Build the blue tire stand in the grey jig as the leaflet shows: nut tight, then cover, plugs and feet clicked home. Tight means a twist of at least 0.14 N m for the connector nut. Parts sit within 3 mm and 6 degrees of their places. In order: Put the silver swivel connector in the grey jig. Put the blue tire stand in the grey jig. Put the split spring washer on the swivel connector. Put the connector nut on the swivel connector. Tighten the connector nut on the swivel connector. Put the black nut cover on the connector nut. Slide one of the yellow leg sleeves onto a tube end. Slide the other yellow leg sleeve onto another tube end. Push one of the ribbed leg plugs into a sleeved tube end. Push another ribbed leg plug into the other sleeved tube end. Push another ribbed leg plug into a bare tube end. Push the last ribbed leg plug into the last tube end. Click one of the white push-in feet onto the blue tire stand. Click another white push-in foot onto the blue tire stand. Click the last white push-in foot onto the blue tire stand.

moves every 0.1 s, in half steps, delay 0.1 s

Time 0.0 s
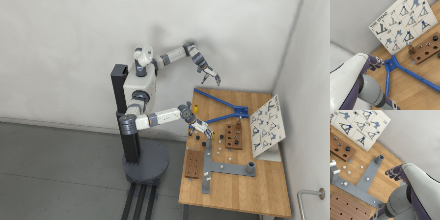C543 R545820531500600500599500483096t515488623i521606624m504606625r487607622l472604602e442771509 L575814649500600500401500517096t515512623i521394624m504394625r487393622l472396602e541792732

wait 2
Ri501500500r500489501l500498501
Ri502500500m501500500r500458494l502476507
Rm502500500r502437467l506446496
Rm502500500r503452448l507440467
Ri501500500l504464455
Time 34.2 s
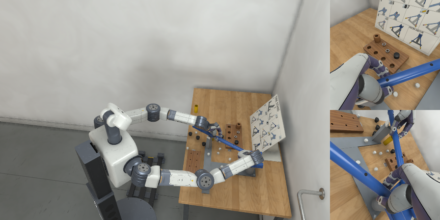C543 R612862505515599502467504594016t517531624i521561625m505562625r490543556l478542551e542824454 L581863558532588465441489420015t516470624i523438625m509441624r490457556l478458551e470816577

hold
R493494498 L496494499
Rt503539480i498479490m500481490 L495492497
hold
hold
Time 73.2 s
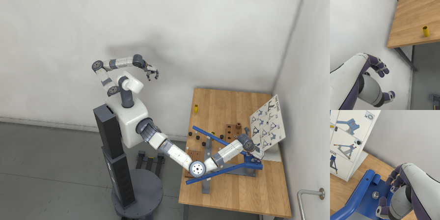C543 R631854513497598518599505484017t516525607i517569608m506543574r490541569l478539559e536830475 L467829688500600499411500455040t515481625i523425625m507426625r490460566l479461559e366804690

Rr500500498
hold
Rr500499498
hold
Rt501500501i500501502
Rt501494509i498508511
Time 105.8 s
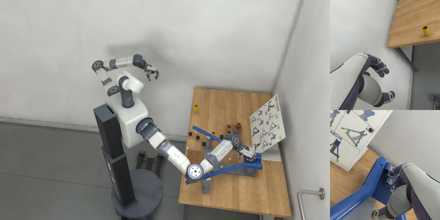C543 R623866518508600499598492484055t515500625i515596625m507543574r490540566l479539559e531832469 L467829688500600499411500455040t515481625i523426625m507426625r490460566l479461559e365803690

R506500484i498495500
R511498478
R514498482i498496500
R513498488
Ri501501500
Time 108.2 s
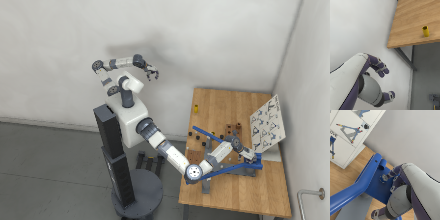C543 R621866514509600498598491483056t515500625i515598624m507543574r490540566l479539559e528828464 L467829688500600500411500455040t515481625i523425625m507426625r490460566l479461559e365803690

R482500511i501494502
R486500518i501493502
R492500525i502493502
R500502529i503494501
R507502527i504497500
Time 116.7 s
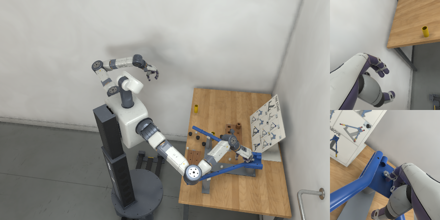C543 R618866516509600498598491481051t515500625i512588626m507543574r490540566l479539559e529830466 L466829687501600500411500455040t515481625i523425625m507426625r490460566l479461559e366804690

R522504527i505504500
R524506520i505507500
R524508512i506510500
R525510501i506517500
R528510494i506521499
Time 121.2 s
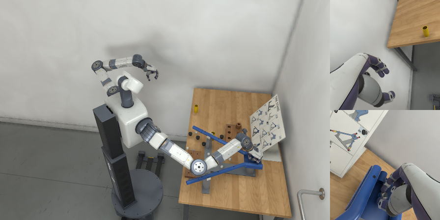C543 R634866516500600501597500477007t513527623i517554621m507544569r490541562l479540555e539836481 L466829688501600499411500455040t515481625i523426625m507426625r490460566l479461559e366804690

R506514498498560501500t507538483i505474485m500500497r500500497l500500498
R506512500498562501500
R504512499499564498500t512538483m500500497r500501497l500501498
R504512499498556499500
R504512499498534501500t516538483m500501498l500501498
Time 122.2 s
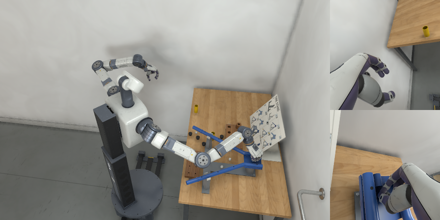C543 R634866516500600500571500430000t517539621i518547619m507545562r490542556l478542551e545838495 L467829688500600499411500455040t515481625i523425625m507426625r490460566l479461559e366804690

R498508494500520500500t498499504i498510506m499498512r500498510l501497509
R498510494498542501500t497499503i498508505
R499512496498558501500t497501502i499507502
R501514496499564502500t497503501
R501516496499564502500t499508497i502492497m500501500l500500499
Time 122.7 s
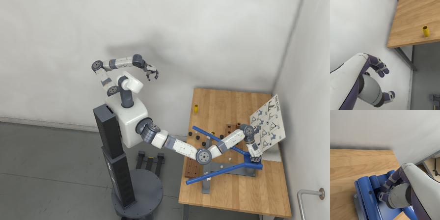C543 R634866516501600501545500411000t516540625i516558625m506543574r490540566l479539560e548836505 L466829688500600499411500455040t515481625i523425625m507426625r490460566l479461559e366804690

R501516496499562502500t502524488i505474489m500500497r500500497l500500498
R501516496498544501500t504536478i507464479l501500497
Rt505535478i507470480m500500497r500500497
R498514492499508502500m500500497r500500497l501501497
Rt501495502i498507503m500500503r500500502l500500502
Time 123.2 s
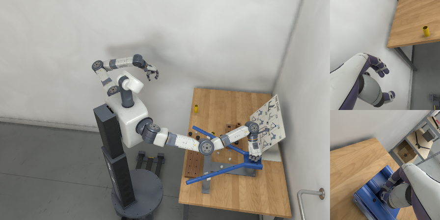C543 R635866517501600501517501401000t513543623i518548622m506544570r490540562l479539556e552831516 L467829688500600499411500455040t515481625i523425625m507426625r490460566l479461559e366804690

Ri499504503r500500504l500500504
hold
R498510494498500501500t501505499i501498499r500500501l500500501
R499504498t502521491i503484491m500500497r500501498l500500498
R500496500t505535480i506472480r500500497
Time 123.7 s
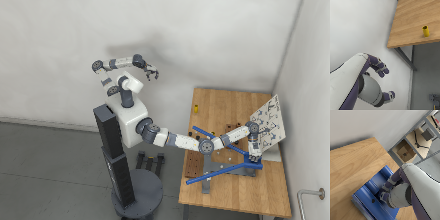C543 R635866516501600501516501401000t515543623i518548623m506543573r490540565l479539559e552831516 L467829688500600499411500455040t515481625i523425625m507426625r490460566l479461559e366804690

R499486498t506537477i507469477m500500497r500500497l501500497
R499476496t508537477i506471479m500500497r500500497
R496470495m500500497r500500497l501500497
R495476491498494501500t511531481i505479484l500500498e502490483
R496488495500480500500t508512494i501496498m500499501r500500501l500500501
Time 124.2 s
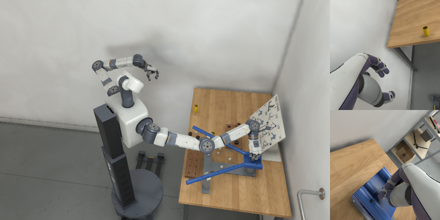C543 R634861516500600500517500401000t509554618i520534615m506544569r490540561l479539555e552829515 L467829688500600499411500455040t515481625i523426625m507426625r490460566l479461559e366804690

R499498496500466500500t506490504i497516507m500499504r500501504
R498500499500460500500t505480506i495525509r500500504
R495498497500458500500t506478506i496526508m500500503r499500503l500500502
R493498498500458500500t505479505m500500502
R495500497500458500500t506482504i498521505r500500501l500500502
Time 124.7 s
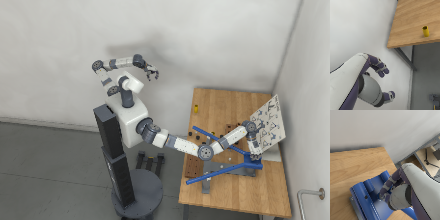C543 R634860516500600500547499412003t513534624i516559625m506543573r490540565l479539558e549834503 L467829688500600499411500455040t515481625i523425625m507426625r490460566l479461559e366804690

R497502497500458500500t501491501i500509501m500500501r500500501l500500502
R497502497502460501500t501495500
R495500497502458501500
R495498497500458500500i499501499
R495500497500458500500
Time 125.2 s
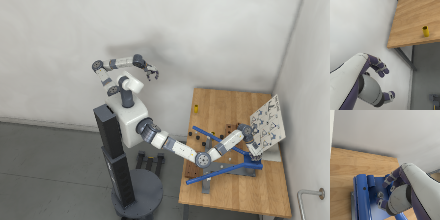C543 R633860515500600500572500431016t514525624i516568626m506543574r490540566l479539560e545836494 L467829688500600499411500455040t515481625i523425625m507426625r490460566l479461559e365804690

R495500497500458500500i499500500
R495500497502460499500
R496500499502466499500
R498498499502480499500
R500500500500492500500
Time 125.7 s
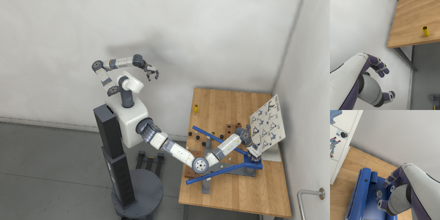C543 R631860514500600500591500458016t514525624i515568626m506543574r490540566l479539560e540835483 L467829688500600499411500455040t515481625i523425625m507426625r490460566l479461559e365804690

hold
hold
hold
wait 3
R501502502
hold
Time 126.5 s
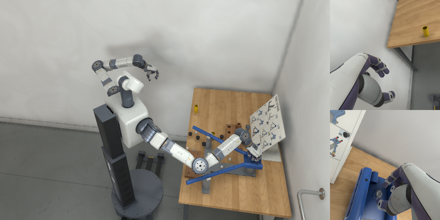C543 R632861515500600500591500459016t514525624i515568626m506543574r490540566l479539560e540835483 L467829688500600500411500455040t515481625i523425625m507426625r490460566l479461559e366803690

hold
hold
R500506500500484500500
R500512500500470500500e486492473
R499516498500462500500
R499516498500460500500
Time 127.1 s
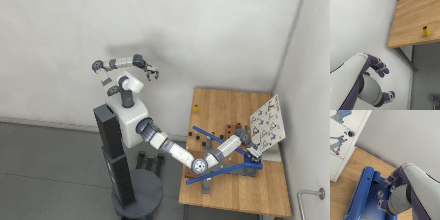C543 R632862515500600500596500470016t514525624i515568626m506543574r490540566l479539560e538834480 L467829688500600499411500455040t515481625i523425625m507426625r490460566l479461559e366803690

R499518498500460500500
R500516500502464499500
R500510500502476499500
hold
hold
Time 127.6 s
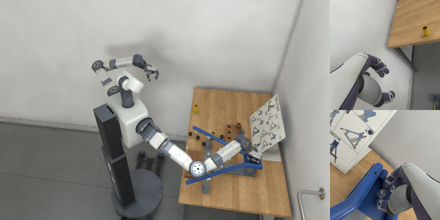C543 R632865515500600500600500497016t514525624i515568626m506543574r490540566l479539560e536834476 L467829688500600499411500455040t515481625i523425625m507426625r490460566l479461559e365803690

Rt500504501i500494500
hold
Rt500505500i500493500
Rt501506500i501493500
Rt501506500i501493500
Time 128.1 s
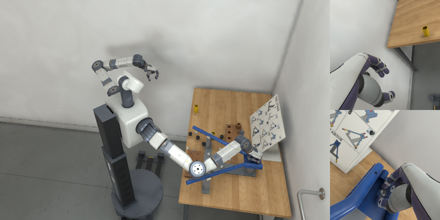C543 R632865515500600500600500497008t515530625i515562626m506543574r490540566l479539560e536834476 L467829688500600499411500455040t515481625i523426625m507426625r490460566l479461559e365803690

Rt500502500i500496499
Rt501517494i503481493m500500498r500500498l500500499
Rt504532486i507467483m500500497r500500497l501500497
R500502500500504500500t506541478i509459475m500500497r500500497
R500502500500522500500m500500497r500500497l501501497
R498502501500544500500t506542478i509459475m500500497r500500497
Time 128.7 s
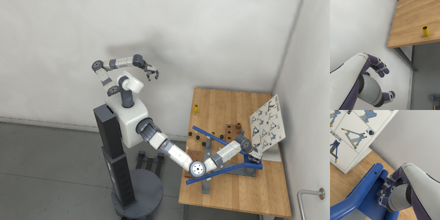C543 R632865515500600500600500492004t515533624i516560626m506544571r490540563l479539557e536834476 L467829688500600500411500455040t515481625i523425625m507426625r490460566l479461559e366803690

R500502500500558500500t506541478m500500497r500500497l500500498
R500502500499562502500m500500497r500500497l500500498
R500502500499562502500
R499502498499560502500t510540478m500500497r500501497l500501498
R499502498498540501500
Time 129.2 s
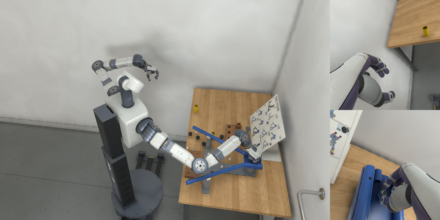C543 R632865515500600500584500446003t509534624i517560626m506544567r490540559l478540553e541837487 L467829688500600499411500455040t515481625i523426625m507426625r490460566l479461559e366803690

Rt513540478m500500497l500501498
hold
Rt513540478m500501498r500501499l500501499
hold
R498502499501510502500
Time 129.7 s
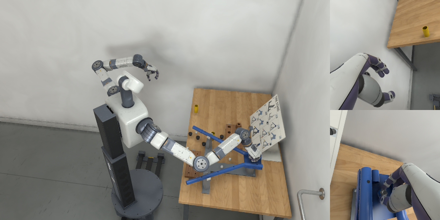C543 R632865515501600500579499439004t510533624i517560626m506545563r490542556l478542551e542838489 L467829688500600499411500455040t515481625i523425625m507426625r490460566l479461559e366803690

R498502499501528502500t513541478r500502499
R499502498501544502500
R498502499501552502500
R498502499501542502500t514541477
R498502499500524500500
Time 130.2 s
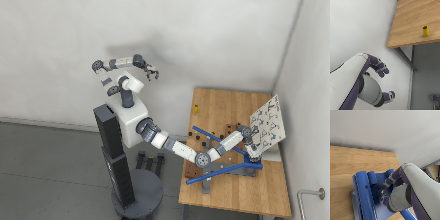C543 R632865515501600500557500418004t511534624i517560626m506545563r490543556l478542551e545838497 L467829688500600499411500455040t515481625i523425625m507426625r490460566l479461559e366803690

hold
hold
Rt515541477i508459475
R498500499
R498492499
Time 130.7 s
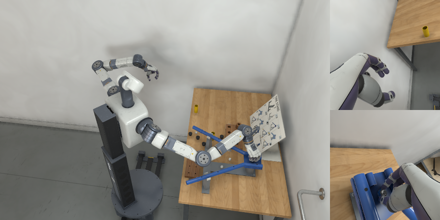C543 R632865515501600500554499416004t511533624i517560626m506545563r490543556l478542551e546838498 L467829688500600499411500455040t515481625i523425625m507426625r490460566l479461559e366803690

R500482500501500502500
R500472500t516541477
R498464501500498500500t512532486i506467484
R498466501500484500500t503512496i501488496
R496482501500468500500t495494501i500508502e490494465
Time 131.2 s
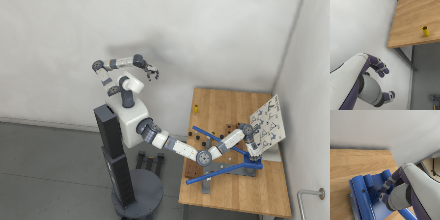C543 R632860515500600500557500418000t519541622i517551623m506545563r490543556l478542551e546836498 L467829688500600500411500455040t515481625i523426625m507426625r490460566l479461559e366803690

R500502500500460500500t494490502i499511502m500499505r500498504l501498502e483500455
R501506498502458499500t498489502i499511502m500499504l500499503
R501504498502458501500t501494501i499506500m500499507r500498506l501498505
R498500501501456502500t501495500i499506500m500500504l500499503
R499498502500456500500t501495500i499505500m500501504r500500504
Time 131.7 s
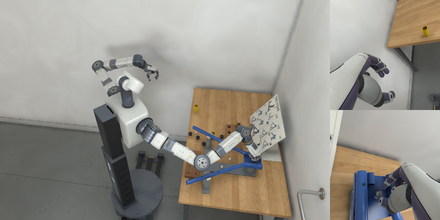C543 R632861515500600500582500442010t514529624i516565625m506544570r490541562l478539556e542836488 L467829688500600499411500455040t515481625i523425625m507426625r490460566l479461559e366804690

R500500500500460500500m500500502r500500502l500500502
R500502500502474499500m500500502r500500502
R499500498502488499500m500500502r500500502
Rl500500502
R500498500
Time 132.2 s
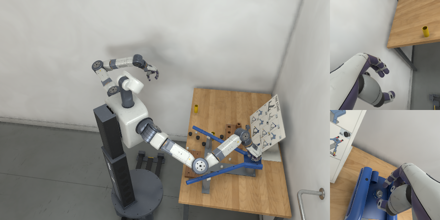C543 R631861515500600500591500459016t515525624i515568626m506544573r490541565l478539558e540835483 L467829688500600499411500455040t515481625i523425625m507426625r490460566l479461559e366804690

Rr500499501l501500501
R502504499500508500500
R502510499500518500500
R501516502500528500500
R501518502500532500500
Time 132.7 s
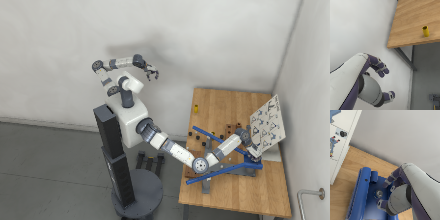C543 R632862515500600500587500450016t515525624i515568626m506544574r490540566l479539559e541836485 L467829688500600500411500455040t515481625i523425625m507426625r490460566l479461559e366804690

R500518500498532501500
R502516499498532501500
R502514499500524500500
R501508502500512500500
R500502500500504500500
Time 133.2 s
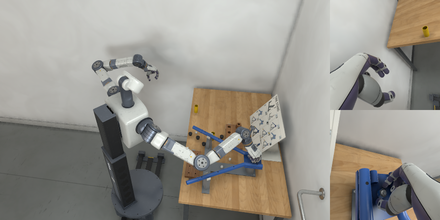C543 R632865515500600500574500433016t515525624i515568626m506544574r490540566l479539559e543838491 L467829688500600500411500455040t515481625i523425625m507426625r490460566l479461559e366804690

hold
Rt500504500i500495500
hold
Rt500504500i500494500
Rt500504500i501494500
Ri501494500
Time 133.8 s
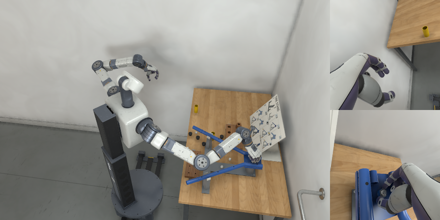C543 R632865515500600500574500432009t515529624i515563626m506544574r490540566l479539559e543838491 L467829688500600500411500455040t515481625i523425625m507426625r490460566l479461559e366804690

Rt500501500i500497499
Rt501514496i502483494m500499499r500501498l500500499
Rt503530488i506470485m500500497r500500497l500500497
Rt505540479i509461476
Rm500500497r500500497l501500497
R498500501500512500500t505540479i508461477m500500497r500500497
R500500500500534500500m500500497r500500497l500500498
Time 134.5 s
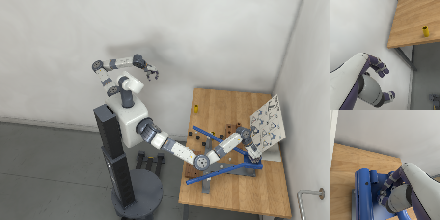C543 R632866515500600500573500432004t515532624i516559625m507544570r491540562l479540556e543838492 L467829688500600500411500455040t515481625i523425625m507426625r490460566l479461559e366804690

R500500500500554500500m500500497r499500497l500500498
R500502500500562500500
R500502500498562501500t509539479m500500497r500501497l500501498
R498500499499562502500
R496500499499550502500t513538480i507461476m500500497r500501498l500501498
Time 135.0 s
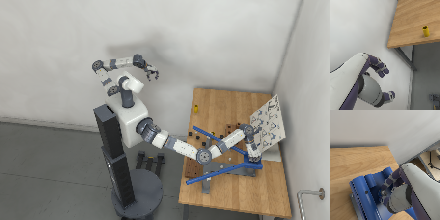C543 R632866515501600500537500407003t508534623i517559625m507544566r490540558l479540553e549836507 L467829688500600500411500455040t515481625i523426625m507426625r490460566l479461559e366804690

R496500499501528502500
Rt518538480i507462477m500501498r499501499l500501499
hold
Rt520538479r500502499
Rt516530488i504470485
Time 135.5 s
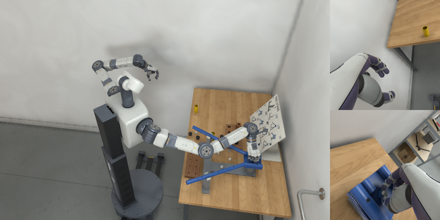C543 R632866515500600500520500402003t505534623i518558625m507545562r490543556l478542551e550834511 L467829688500600500411500455040t515481625i523425625m507426625r490460566l479461559e366804690

Rt506511497i501489496r500499500
Rt500499500i500501500
Rt500497500i500503500
Rt500496500i499504500
R498502501500500500500t505494501i498506500m500499505r500499502l500498504
Rt507496501i498506499m500499506r500500505l500499503
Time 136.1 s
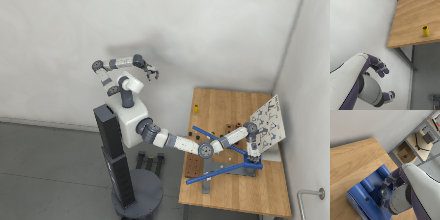C543 R632865515500600500520500402011t507529623i517564625m507545564r490541557l478541552e550834511 L467829688500600500411500455040t515481625i523425625m507426625r490460566l479461559e366804690

Rt507498501i498505499m500500506r500499505l501498506
R500500500t504498501i497506500m500500506l501499504
R499494498t503498501i498503501m500499505r500501504l500500503
R499490498i499501501m499499504r500500504l500500503
R501490498i500499500r500500502l500500502
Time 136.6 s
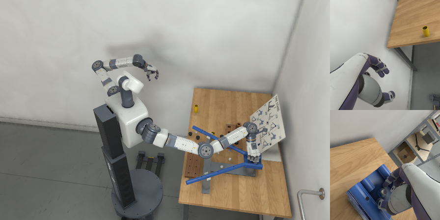C543 R632865515500600500520500402017t514525625i514571626m506543573r490540564l478539558e550834511 L467829688500600499411500455040t515481625i523425625m507426625r490460566l479461559e366804690

Ri501498500r500500502
hold
Ri500498500
hold
R500490500
R500468500e505482495
